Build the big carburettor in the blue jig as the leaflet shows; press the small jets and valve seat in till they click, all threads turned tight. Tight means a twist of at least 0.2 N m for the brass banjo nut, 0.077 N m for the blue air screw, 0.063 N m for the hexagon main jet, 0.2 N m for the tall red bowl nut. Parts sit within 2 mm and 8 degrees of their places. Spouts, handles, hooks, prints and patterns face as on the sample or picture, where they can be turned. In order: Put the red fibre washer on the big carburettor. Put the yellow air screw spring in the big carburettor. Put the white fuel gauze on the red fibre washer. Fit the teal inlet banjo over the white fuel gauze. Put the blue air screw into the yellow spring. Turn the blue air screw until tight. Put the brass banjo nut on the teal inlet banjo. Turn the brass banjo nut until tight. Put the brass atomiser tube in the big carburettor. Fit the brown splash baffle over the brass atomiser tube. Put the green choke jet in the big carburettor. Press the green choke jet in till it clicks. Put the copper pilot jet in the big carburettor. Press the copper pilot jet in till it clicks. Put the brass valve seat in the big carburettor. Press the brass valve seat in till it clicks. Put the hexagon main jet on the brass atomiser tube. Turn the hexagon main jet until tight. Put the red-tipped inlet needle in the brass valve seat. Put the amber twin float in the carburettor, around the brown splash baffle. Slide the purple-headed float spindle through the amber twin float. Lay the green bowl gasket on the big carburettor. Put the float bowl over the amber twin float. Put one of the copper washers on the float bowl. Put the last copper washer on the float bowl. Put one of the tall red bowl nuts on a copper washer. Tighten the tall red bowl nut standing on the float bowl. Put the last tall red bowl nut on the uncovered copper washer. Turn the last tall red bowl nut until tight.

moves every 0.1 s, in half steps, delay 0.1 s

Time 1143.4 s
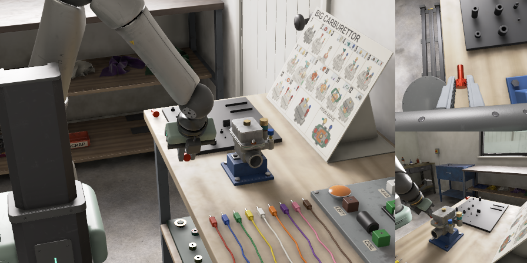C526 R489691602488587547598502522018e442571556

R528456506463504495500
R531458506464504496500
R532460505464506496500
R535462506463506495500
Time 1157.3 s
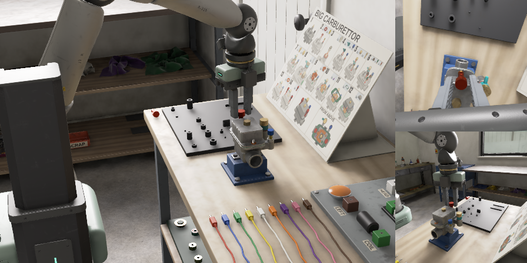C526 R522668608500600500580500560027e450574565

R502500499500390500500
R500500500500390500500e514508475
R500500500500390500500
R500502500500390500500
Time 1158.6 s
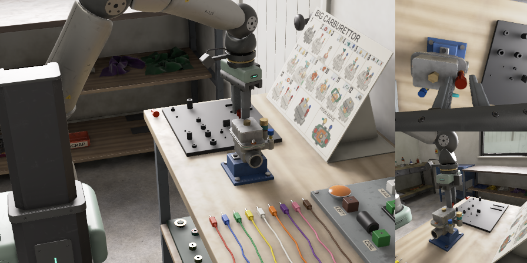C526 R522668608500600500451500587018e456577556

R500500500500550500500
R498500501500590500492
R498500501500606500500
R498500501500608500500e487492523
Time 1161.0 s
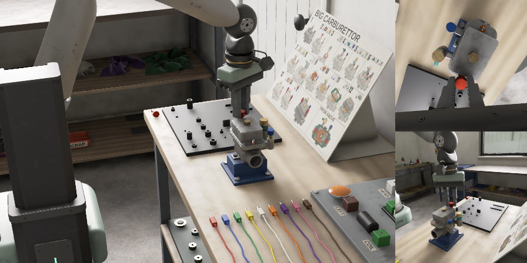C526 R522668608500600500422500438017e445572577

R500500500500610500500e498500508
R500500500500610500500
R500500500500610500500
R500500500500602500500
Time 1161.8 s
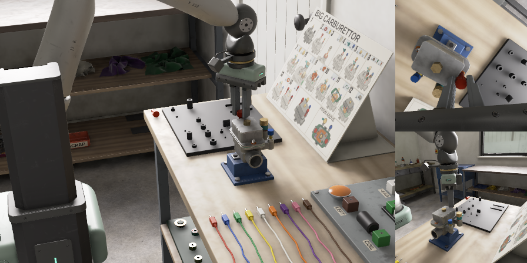C526 R522668608500600500421500561017e444572582

R500500500500496500510
R500500500500484500509
R500500500500446500500
R500500500500410500500e505500484
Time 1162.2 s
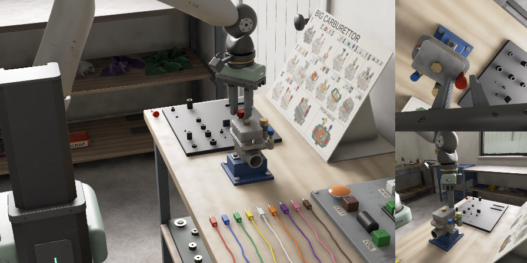C526 R522668608500600500418500557026e444572582

R500500500500394500500
R499498498500390500500
R498500501500390500500
R500500500500390500500
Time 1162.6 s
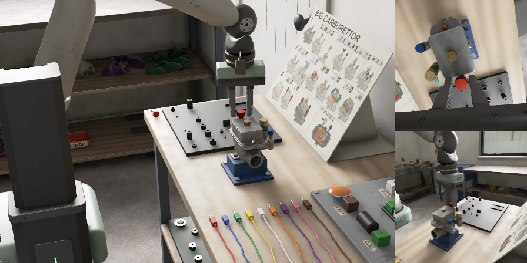C526 R522668608501600500401501486026e445572579

R502500499500390500500
R500500500500390500500e509502484
R500500500498390501500
R500500500498390501500
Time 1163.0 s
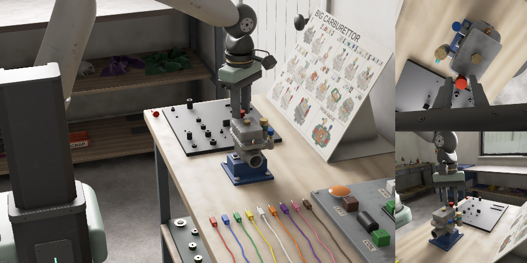C526 R522668608501600500444501417026e446572576

R499502503500390500500
R500502500500390500500
R500500500500390500500e509502482
R500500500500390500500
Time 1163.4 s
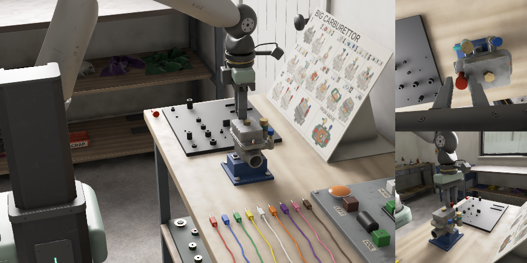C526 R522668608500600500525500403026e447573574

R501500497500390500500
R500500500500390500500
R500500500500390500500
R500500500500390500500e509504482
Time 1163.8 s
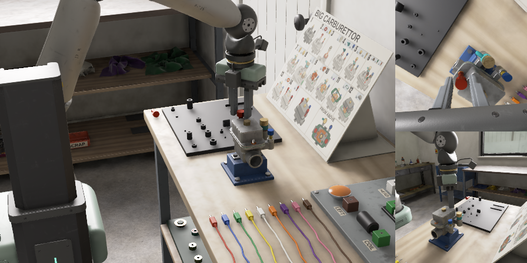C526 R522668608500600500588500453026e448573570

R500500500500390500500
R500500500500390500500
R500500500500390500500
R500500500500390500500e511506478
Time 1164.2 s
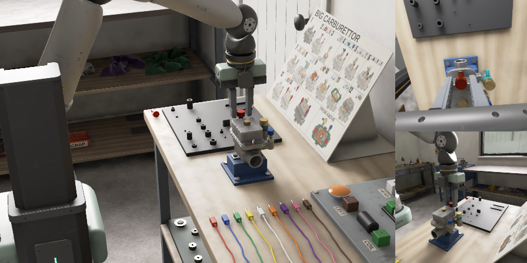C526 R522668608500600500594500535026e450574567

R500500500500390500500
R500500500500392500500
R500500500499392498500e512506476
R500500500500390500500
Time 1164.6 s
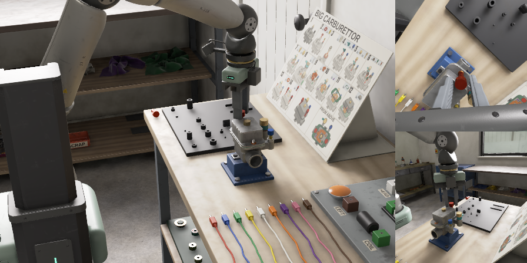C526 R522668608500600500538500593026e452575563

R500500500500390500500
R500500500500398500500
R499500498500436500500
R502500499500478500500
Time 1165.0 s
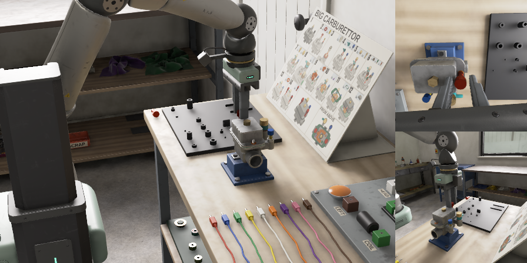C526 R522668608500600500458500591026e455577557

hold
hold
R500500500500506500491
R500500500500518500500
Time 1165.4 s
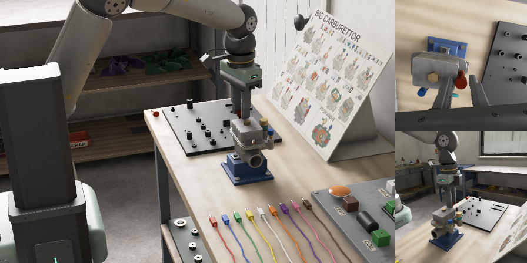C526 R522668608500600500450501586026e456577556

R500500500500554500492
R500500500500590500500e490492519
R500500500500606500492
R500500500500610500500
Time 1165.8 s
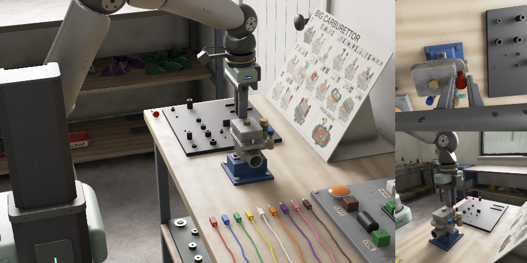C526 R522668608500600500486500599018e454576559

R498500501500610500500
R498500501500610500500
R498500501500610500500e491496516
R500500500500610500500
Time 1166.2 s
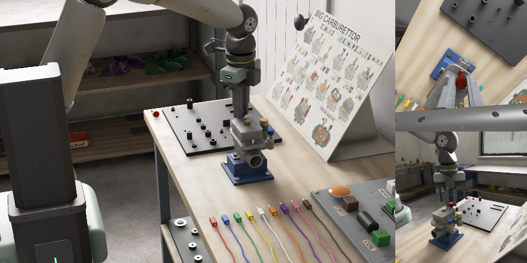C526 R522668608500600500564500577017e451574565

R500500500500610500500
R500500500500610500500
R499500503500610500500
R501500502500610500500e493498513
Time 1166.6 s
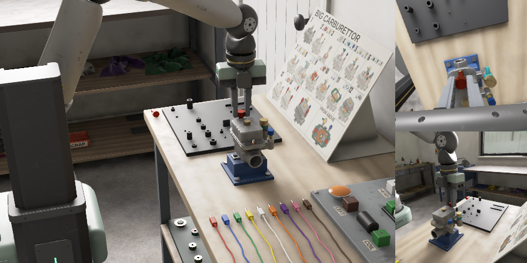C526 R522668608500600500600500503017e449573569

R501500502500610500500
R501500502500610500500
R501500502500610500500
R501500502500610500500
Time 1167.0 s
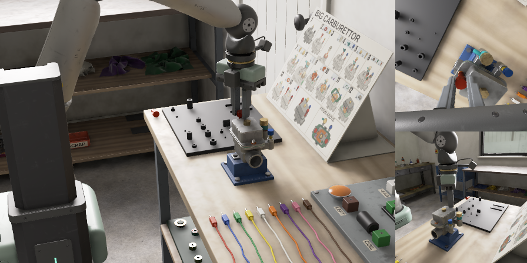C526 R522668608500600500570500428017e448573572

R501500502500610500500e496498509
R501500502500610500500
R500500500500610500500
R500500500500610500500
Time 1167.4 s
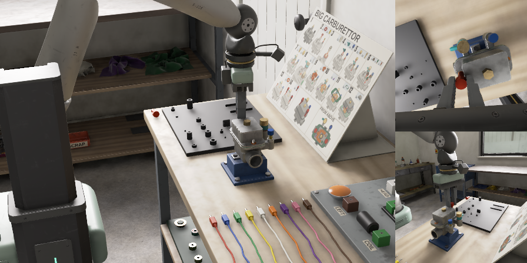C526 R522668608500600500493500400017e447573575

R500500500500610500500
R500500500500610500500e497500506
R500500500500610500500
R500500500500610500500
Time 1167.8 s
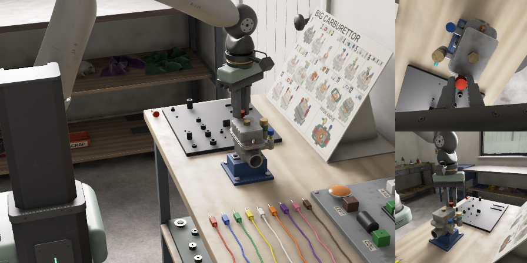C526 R522668608500600500421500438017e445572577

R500500500500610500500
R500500500500610500500
R500500500500610500500
R500500500500602500500e498500505
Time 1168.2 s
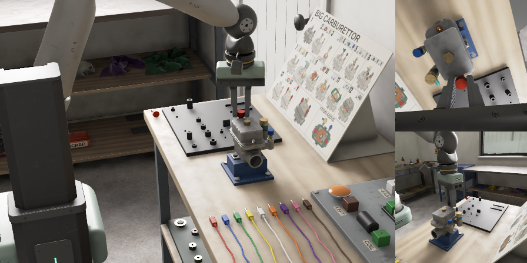C526 R522668608500600500401500517017e444572580

R500500500500564500500
hold
R500500500500504500500
hold
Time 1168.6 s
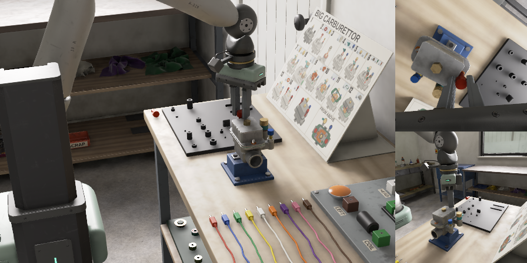C526 R522668608500600500421500562017e444572581

hold
R500500500500494500510
R500500500500482500509
R500500500500446500500
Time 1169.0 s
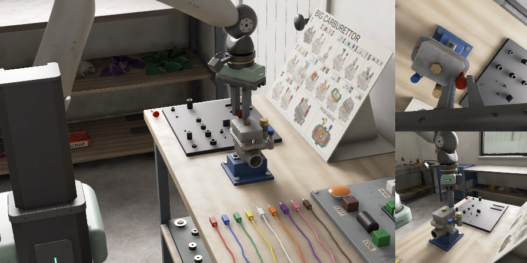C526 R522668608500600500421500561020e444572581

R500500500500410500500
R500500500500394500500
R500500500500390500500
R500500500500390500500
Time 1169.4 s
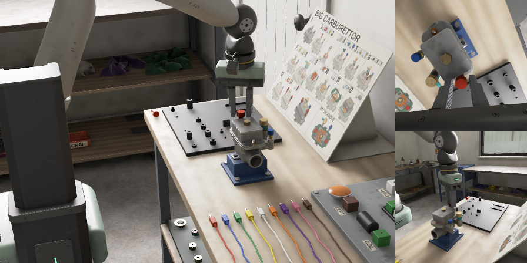C526 R522668608500600500400500507026e444572580

R500500500500390500500e507500483
R500500500500390500500
R500500500500390500500
R498500501500390500500
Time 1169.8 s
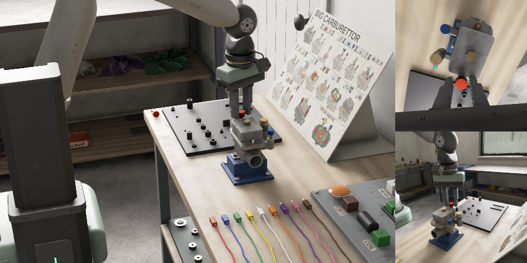C526 R522668608500600500428501431026e446572577

R500500500500390500500
R500500500500390500500e509502484
R500500500500390500500
R501500497500390500500
